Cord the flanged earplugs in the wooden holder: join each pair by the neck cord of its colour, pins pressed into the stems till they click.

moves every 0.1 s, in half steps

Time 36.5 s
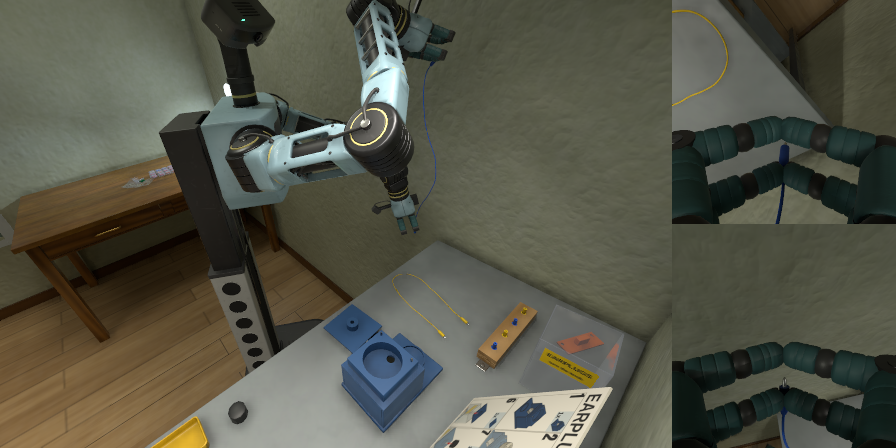C534 R559519454579545542547500412000t519493609i519506609m481507608r481493609e513540370 L548641451526596499500501600000t519504610i519493611m481494611r481506611e496584518

R480532484493512512500 L516388525e517452524
R479536481493512515500 L527382540500494500500e516448525
R478538480492514517500 L532386549499486502500
R478538480492514517500 L535396552499474504500
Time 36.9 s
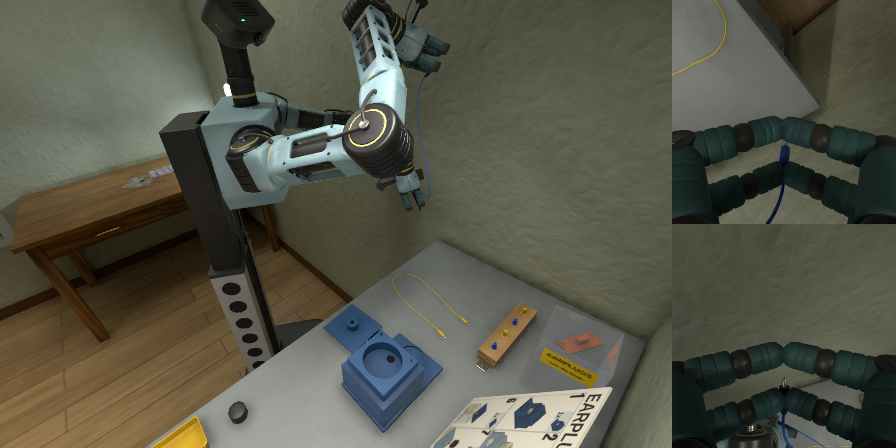C534 R557525450578553535540500409000t519493609i519506609m481507608r481493609e513540369 L552623457526596500496502600000t519504610i519493611m481494611r481506611e499576523

R478538480492514517500 L535408549498464506500
R478538480492514517500 L533420542497456507500
R476538478493514518500 L530428537497454507500
R478538477493514518500 L526432534495452506500
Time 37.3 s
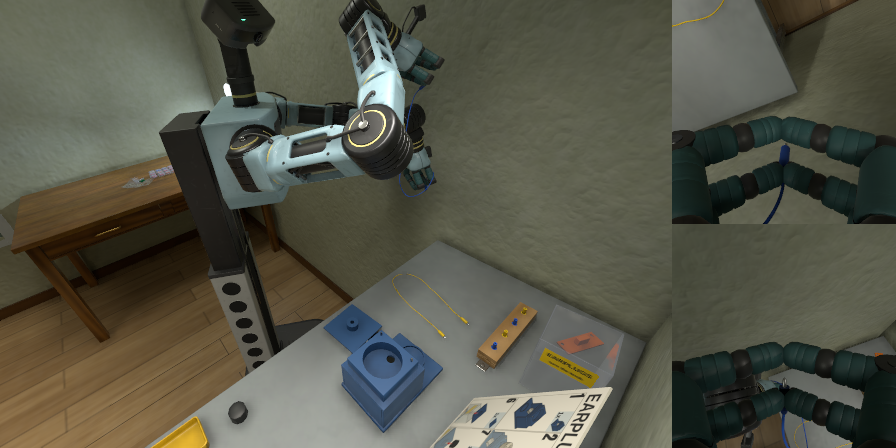C534 R553532446575561527533500406000t519493609i519506609m481507608r481493608e513540368 L558610464522598503473503596000t519504610i519493611m481494611r481506611e500570523

R476540478493514518500e496500492 L522434533495452506500
R478538480495514516500e492492488 L515438535496452505500
R476538478495514516500e487486484 L508438535498452506500
R476538478495514516500e489490486 L500440536497452507500
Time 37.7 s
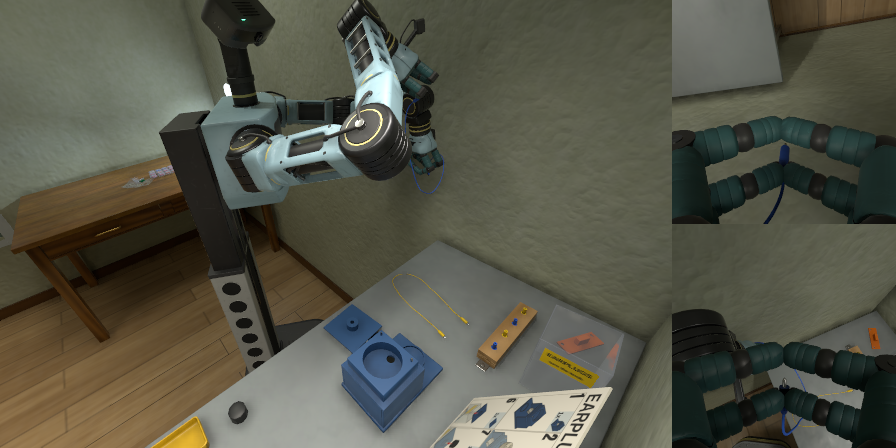C534 R550539443571568519526500403000t519493609i519506609m481507608r481493609e512539367 L560600469517598506448504585000t519504610i519493611m481494611r481506611e501565522

R478538477495514519500e489490486 L492440535497452507500
R478538477495514519500e487486484 L484442536497452507500e503466513
R476538478496514517500e482482481 L477442535498452506500e501460521
R476540478496514517500e482484481 L467446535498452506500e497458529
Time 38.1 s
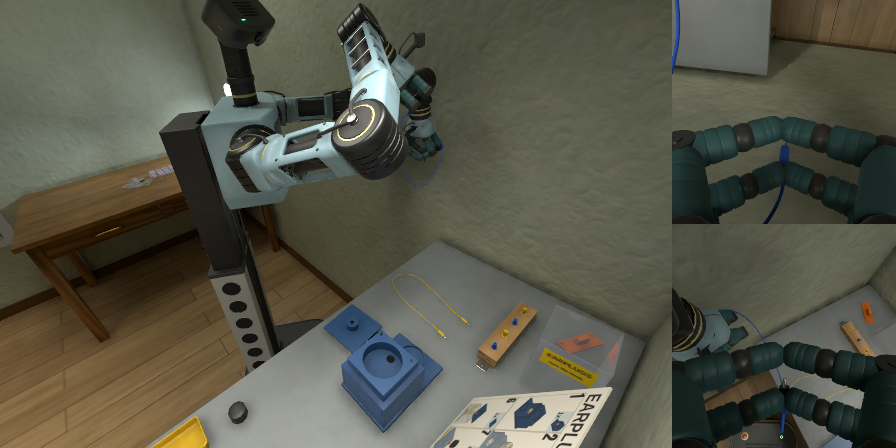C534 R547545438565575512518500402000t519493609i519506609m481507608r481493609e509537364 L558591475511599508427503568000t519504610i519493611m481494611r481506611e501560523

R476538478498514519500e487492484 L460446537497450507500e495460535
R476538478498514519500e492498488 L453446536495450506500e492456542
R476538478498514519500e492498488 L447444540495452506500e487450548
R476538478498514519500e489496486 L445446540497458507500e484446551
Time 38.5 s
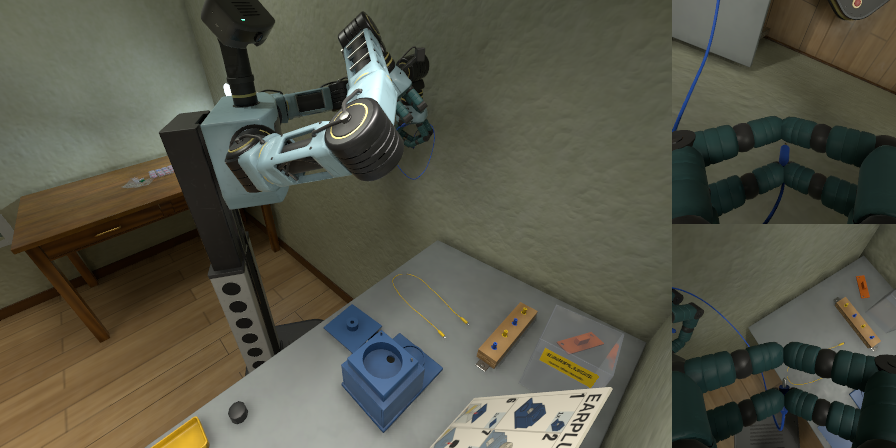C534 R544552434558581506511500401000t519493609i519506609m481507608r481493609e507536361 L551582480507599508411502546000t519504610i519493611m481494611r481506611e500553530

R476538478499514517500e489498486 L446448539497466507500e480442551
R475538477499514517500 L452456534498478506500e478444544
R475540477499514517500 L460464527e480452535
R476540476498514519500 L472476519
